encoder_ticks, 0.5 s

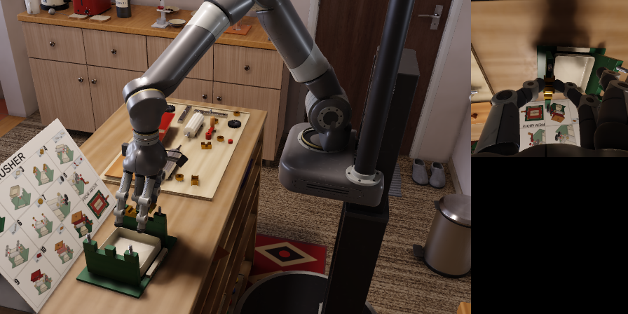R joints -12 29 37 105 -35 59 -45, 459 361 141, 1 6 -100, 7 100 6, 13, tips 0 -20 175, 30 95 176, 0 16 177, -30 95 176. Torso joints 798. Base. Camera 36 1229 877, 19 -82 -53, -97 -25 4
1913,2378,2465,3238,1647,2719,1538,13,0,-20,175,30,95,176,0,16,177,-30,95,176,798,0,0,2048

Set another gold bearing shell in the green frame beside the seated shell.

1888,2426,2445,3212,1624,2736,1543,0,0,-1,167,30,95,176,0,-13,163,-30,95,176,798,0,0,2048
